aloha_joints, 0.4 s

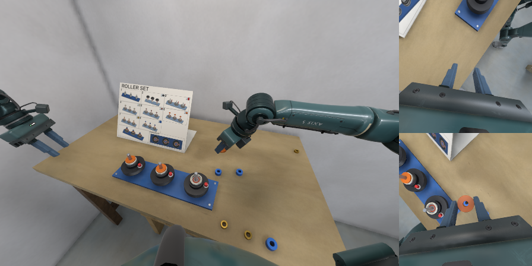R joints 92 55 -90 122 -102 70 35, 453 -153 149, 35 25 -90, 56 -83 0, 38. L joints 99 53 -106 50 -61 91 -100, 540 439 147, -3 -34 -94, -100 9 0, 38. Torso joints 330. Base. Camera 115 -14 491, 78 -12 -61, -16 -99 0
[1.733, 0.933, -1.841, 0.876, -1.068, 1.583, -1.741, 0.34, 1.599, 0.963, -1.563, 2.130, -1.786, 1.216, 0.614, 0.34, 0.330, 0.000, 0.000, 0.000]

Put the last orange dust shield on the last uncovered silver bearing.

[1.736, 0.933, -1.841, 0.876, -1.068, 1.586, -1.740, 0.34, 1.600, 0.786, -1.568, 2.222, -1.790, 1.214, 0.640, 0.25, 0.329, 0.000, 0.000, 0.000]
